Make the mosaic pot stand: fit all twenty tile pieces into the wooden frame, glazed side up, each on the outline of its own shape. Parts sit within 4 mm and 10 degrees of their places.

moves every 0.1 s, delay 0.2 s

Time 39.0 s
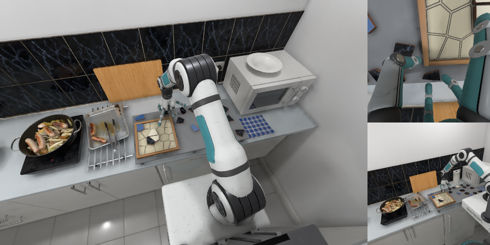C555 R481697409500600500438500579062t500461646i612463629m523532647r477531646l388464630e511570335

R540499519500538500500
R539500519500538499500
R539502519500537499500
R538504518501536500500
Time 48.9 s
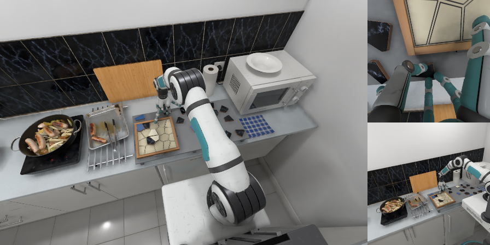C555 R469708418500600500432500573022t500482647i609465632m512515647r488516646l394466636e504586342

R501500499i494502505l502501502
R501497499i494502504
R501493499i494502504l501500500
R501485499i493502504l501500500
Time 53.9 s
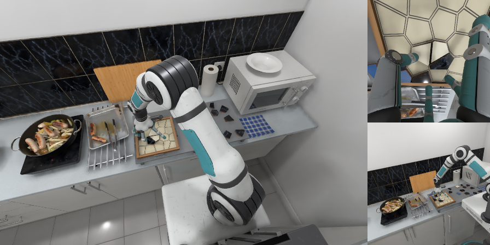C555 R452698369499600500438499422078t500453647i611464631m528538647r472538647l387463629e499558317

R564498507
R564499506500501499500
R563499506i502499498
R563499507
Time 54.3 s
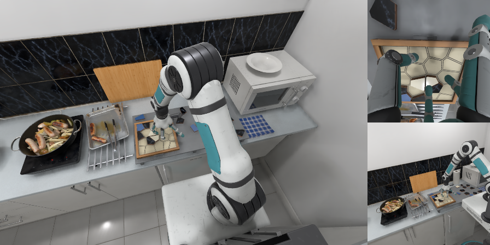C555 R479697372499600500437499422078t500453647i612464630m528538647r472538647l387463629e512553318

R564499507500501499500i501499499
R564499506
R564500506
R563501507500501500500
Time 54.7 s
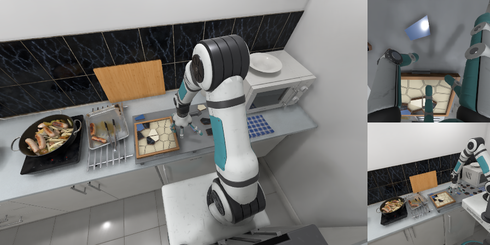C555 R506697375499600500436499423078t500453647i613463629m528538647r472538647l387463629e524550320

R562502507
R557505506
R549508505501501499500
R535509503
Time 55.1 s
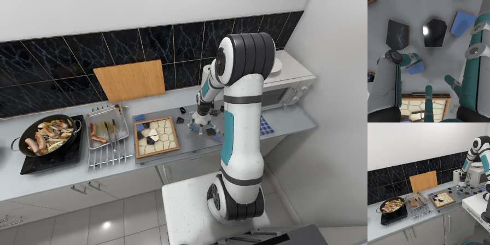C555 R532698378499600499435499424078t500453647i613463629m528538647r472538647l387463629e537551322

R521508502
R509505501
hold
hold
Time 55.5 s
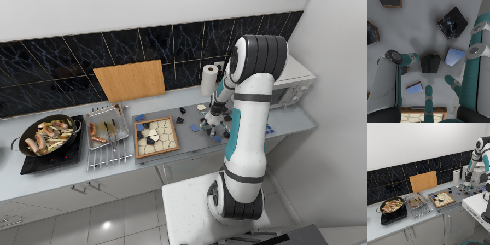C555 R545702379499600500435499424078t500453647i613463629m528538647r472538647l387463629e542553325

hold
R501499499
R501500499t500502500m499499500r501498500
R500504498t500505500m497496500r503495500
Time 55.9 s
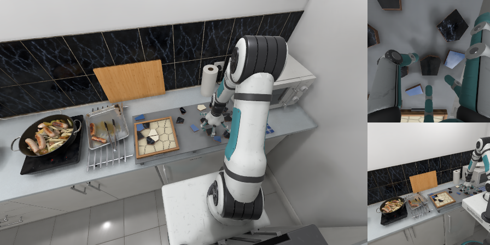C555 R545702379500600500435500424078t500453647i613463629m528538647r472538647l387463629e542553325

R499509498t500508500m495493500r505492500
R499512498t500510500m493491500r506491500
R500511499500499500500t500511500m493491500r507491500
R500508499t500511500m493491500r507491500
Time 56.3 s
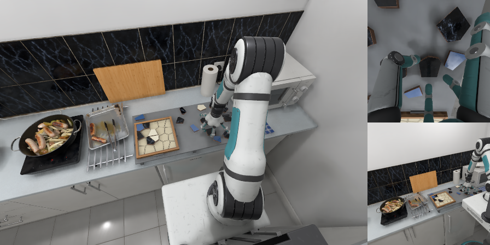C555 R545705379500600500435500424062t500461647i613463629m523532647r477531647l387463629e542555327

R500504499t500511500m494491500r504495500
Rt500505500m497495500r504495500
Rt500501500m498498499r502497499
Rt500504498i499501501m497496498r504495498l502501502
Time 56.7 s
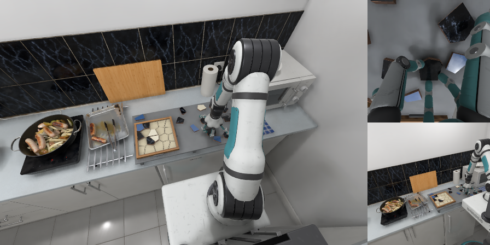C555 R544707379500600500435500424042t500472647i613463629m518524648r482524647l387463629e542556329

Rt500508496i495502504m495494496r505493496l506502505
Ri494502506l506502505
Ri494502505l506502505
Ri494502505r505493497l506502505
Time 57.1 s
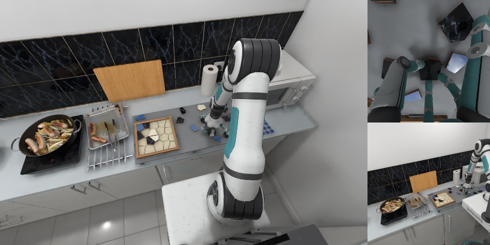C555 R544707379499600500435500424042t500472647i609465633m518523647r483523647l392465633e542556329

R501498499i494502505l506502505
R501494499i494502504l506502504
R501488499i494502504l506502504
R500483499500501500500i495502503l506502504
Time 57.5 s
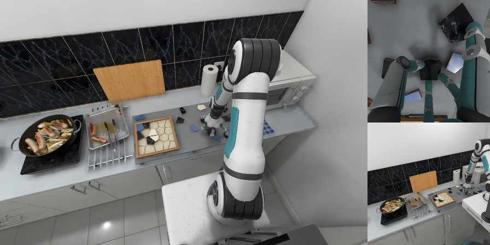C555 R544707379500600500435500424042t500472647i602467638m518524647r483523647l398467638e542556328

R493481499500504500500i494502504l507502504
R483483501500508500500
R466486503500516500500i496501502l504502502
R452490505500524500500i499500501l504502502
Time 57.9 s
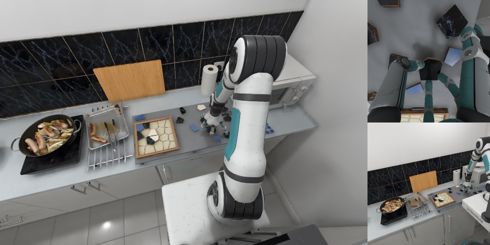C555 R541700379500600500431500428042t500472647i595469643m518524647r483523647l406469643e539552324

R444493506500528500500i499500500l504501502
R441496506500529500500
R441497506500529501500i501500499
R442497505500529501500i499501500
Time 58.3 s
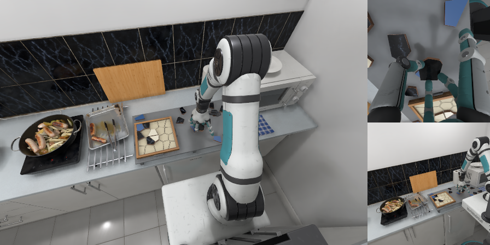C555 R518697382501600500409501460042t500472647i593470644m518523647r483523647l410471645e529552323

R442498506500529501500i497501501
R442498506500529501500
R442499506500530501500i497501501
R442499506500530501500
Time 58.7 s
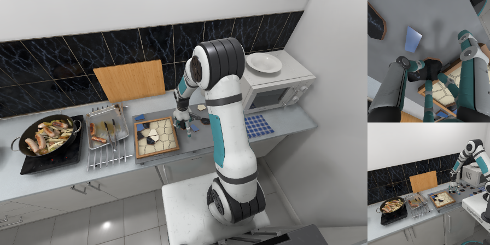C555 R493696385500600500400500501042t500472647i591471644m518523647r483523647l411471645e517555324

R443500506500529501500
R444501506500528501500
R448504505500526501500
R456506504500523501500
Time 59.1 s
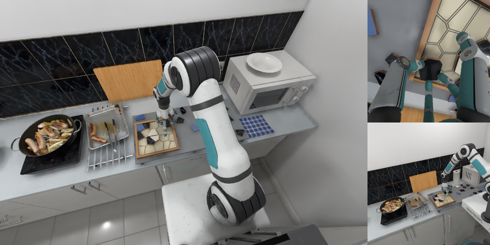C555 R468697388500600500410501543042t500472647i589471645m518523647r483523647l411471645e505562325

R470507503500516501500
R482506502500510501500
R493503500
hold
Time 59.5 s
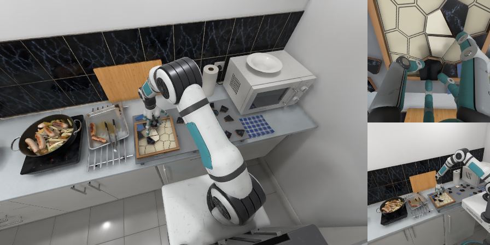C555 R453700390500600499424501565042t500472647i589471645m518523647r483523647l411471645e497569327

R501499499
hold
hold
R502501500
R502503501501499500500
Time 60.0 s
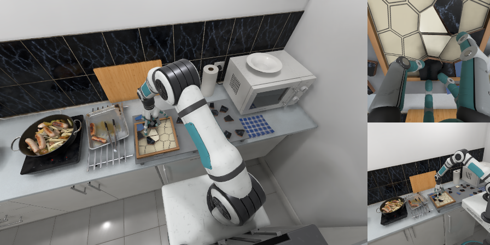C555 R452700390500600499424500565042t500472647i589471645m518523647r483523647l411471645e497570327

R501504501
R501504500500499500500
R501505499
R501504499
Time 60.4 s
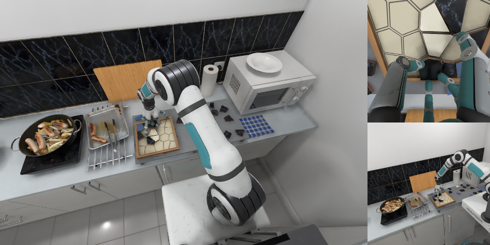C555 R453702390500600500424500565042t500472647i589471645m518523647r483523647l411471645e496571328

R501502499
hold
hold
hold
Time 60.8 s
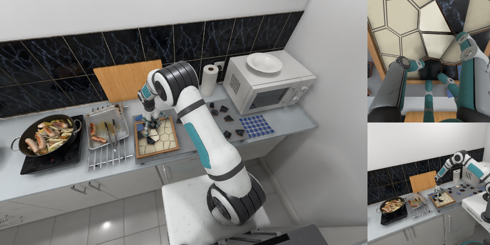C555 R453704390500600500423500564042t500472647i589471645m518523647r483523647l411471645e496572329

Rt500507497i502499500m495494497r504494497l499500499
R501497500t500499499i509497496m499500499r500500499l491497495
Rt500490500i516495491m505508500r494508500l484495491
R501495499t500485500m508512500r492512500l485495490
R502492499i511496491l488496491
R503489500i508497494r496506500
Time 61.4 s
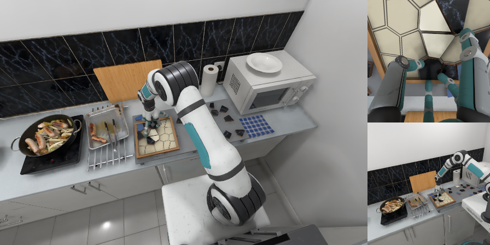C555 R453704390500600500423500564051t500466646i601467639m520527646r480527647l399467639e496572328

R508489502500501500500i508497493
R516489506l495499496
R531491514500502500500
R544494521500503500500
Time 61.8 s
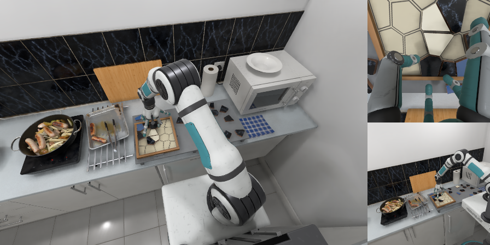C555 R454700391500600500424500565071t500457646i612464630m526535647r475535647l393465634e499569328

R550496524500504500500l497499497
R552496525500504500500
R552497525500504500500l498499498
R552498526500504500500l497499497
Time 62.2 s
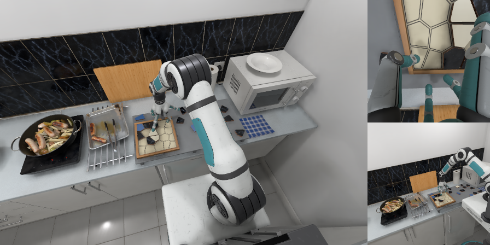C555 R472697400500600500427500568071t500457646i613463629m526535647r475535647l389464631e508567332

R552499526500504499500
R552499525501504499500
R552499524501504500500
R553499525500504500500
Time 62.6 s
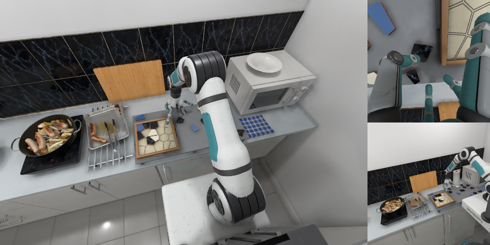C555 R494697412500600499431500573071t500457646i613463629m526535647r475535647l388464630e519569337

R553500525500504500500
R551502525500504499500
R546505522501503499500
R540508519501503500500
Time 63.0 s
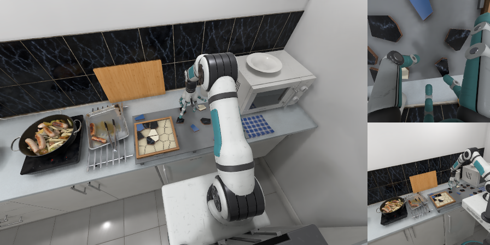C555 R516697422499600499436500576071t500457646i613463629m526535647r475535647l388464630e529574342

R529508513
R517508508500501500500
R507505503500501499500
hold
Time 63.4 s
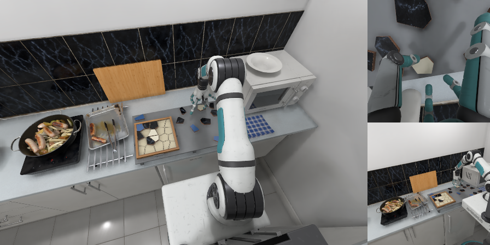C555 R531701430499600500438500579071t500457646i613463629m526535647r475535647l388464630e535580346

hold
hold
R501499499
hold
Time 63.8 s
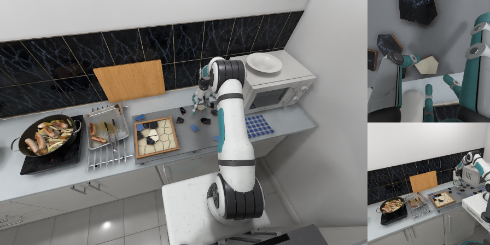C555 R532702430500600500439500579071t500457646i613463629m526535647r475535647l388464630e535581347

R501502499t500503500m498497500r502497500l499500499
R501507499t500506500m496494500r504494500
R500511499t500509500m494492500r506492500
R500511499t500510500m493491500r507491500l498499498
R500509499t500511500m493491500r507490500
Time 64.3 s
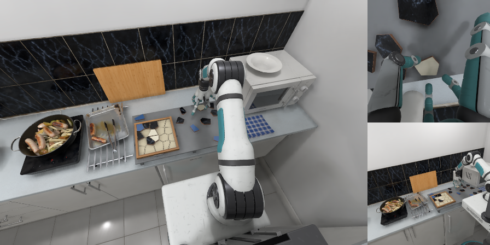C555 R532705430500600499439500579059t500463646i613463629m522530647r478530647l390464631e535582348

R501506499t500511500m493491500r507490500
R501503499t500507500m497496500r503495500
R501500499500499500500t500504500m497495499r500499499
Rt500502499m498497499r502497499
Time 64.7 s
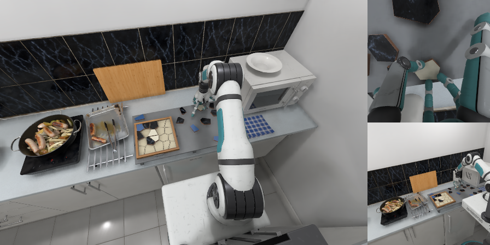C555 R532708431500600500439500579036t500474647i613463629m516522647r485521648l388464630e535584348

Rt500505497i498501502m496495497r504495497l501500501
Rt500508496i494502505m495493496r505493497l505502504
Ri493502506l507502506
Ri494502505m495494497l506502505
R501499498i494502505l506502505
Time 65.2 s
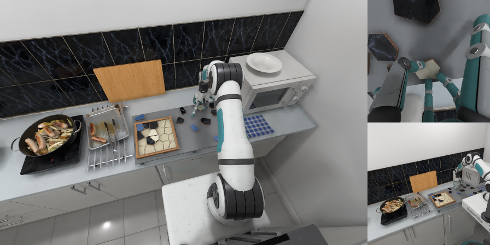C555 R532708431500600500438500579035t500474647i609464633m516521647r485520647l392465633e535584349

R501496498i494502505l506502505
R501491498i494502504
R501485499
R497482496500503500500t500506498m496496498r504496498
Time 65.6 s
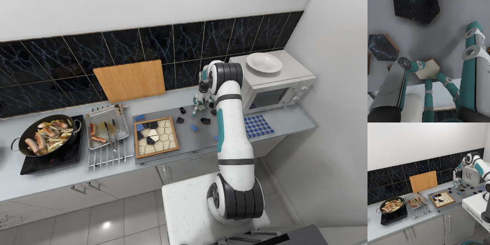C555 R532707430500600500438500579035t500474647i602467638m515521647r485520647l399467639e535583348

R490481492500507500500i497501502l499500499
R478484483500513500500i496501502
R464488473500522500500i497501502l499500499
R454491465500529500500t500506497i498501501m496495497r504495497l502501501
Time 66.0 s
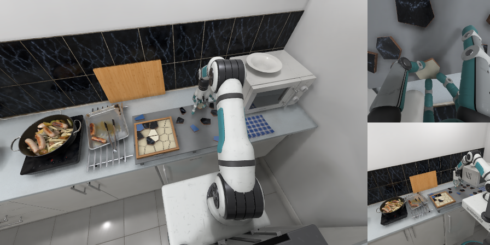C555 R529700428500600500444500583035t500474647i598468641m515521647r485520647l400468640e533577344

R450494462500532500500i498501501m496494497l504501502
R450496461500532500500t500507497i497501501r505494497l505501503
R450497461500532501500i497501501m495494497l506502503
R450497462500533501500i496501502l505502503
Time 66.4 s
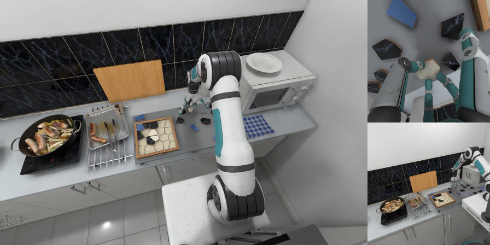C555 R510697414501600500484500599035t500474647i594470643m516521647r485520647l402468641e523567336

R450498462499533501500l504501502
R450499461499533501500l504501502
R450500462500533500500
R453502464500531500500
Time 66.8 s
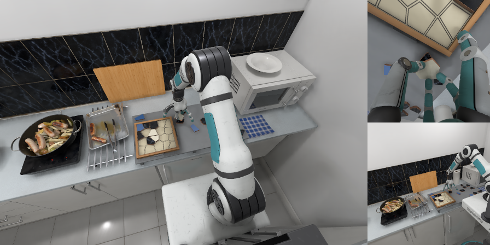C555 R490696400500600500526500597035t500474647i590471645m516521647r485520647l408470644e515563331

R459504467499527501500
R468506475499521501500
R480508483500515501500
R490506491500508501500
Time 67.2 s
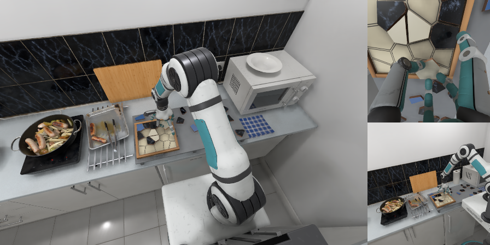C555 R468698384500600500568500573035t500474647i589471645m516521647r485520647l410471645e504561324

R497502496
Rt500507497m496495497r504495497
Rt500506498i501500499m496496498r503496498l499500499
Ri502499499l498499499
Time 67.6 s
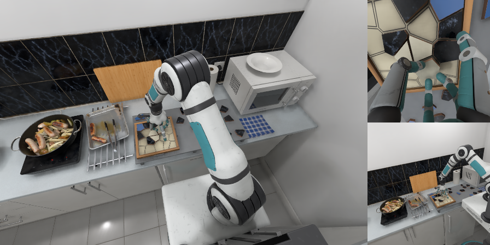C555 R464700380500600500575500566035t500474647i589471645m516521647r485520647l410471645e502562323

R502500499i503499498l497499498
R502503499500501500500i503499499
R502505499
R501505500
R501504500
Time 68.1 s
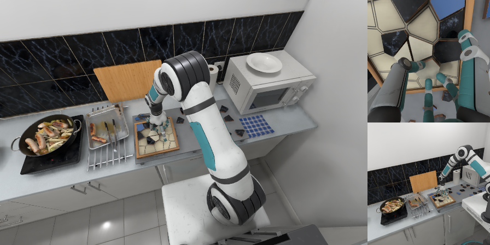C555 R464702380500600499576500565035t500474647i593469643m515521647r485520647l408470643e502563324

R502504499
R502503499
hold
hold
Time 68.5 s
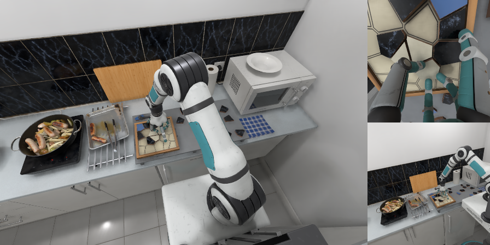C555 R464704380500600499576500565035t500474647i593469644m515521647r485520647l407470643e501564325

hold
R501498499t500504498i502500499m498497498r503497498l497499499
Rt500495499i509497494m502504499r497504499l492497495
R501497499t500485500i516495489m508512500r491513500l487496492
R501495499t500482500i516495488m511515500r489516500l487496491
R501492499t500487500i511496491l489497492
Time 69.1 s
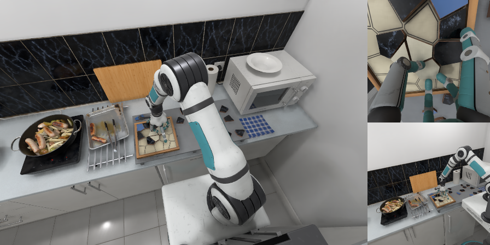C555 R464704380500600500576500565045t500468647i601467638m518525646r482524646l400467639e501564325

R502490500i506498495l492498493
R507488503500496500500r498503500
R514489508500492500500
R525491517500484500500l499499499
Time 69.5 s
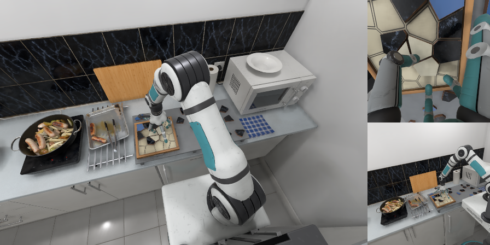C555 R465700381500600500574500567072t500456647i613463629m526536646r474536646l388464630e503562324

R536494526500477500500
R542497530500473500500
R542499530501472500500
R538503527501474500500
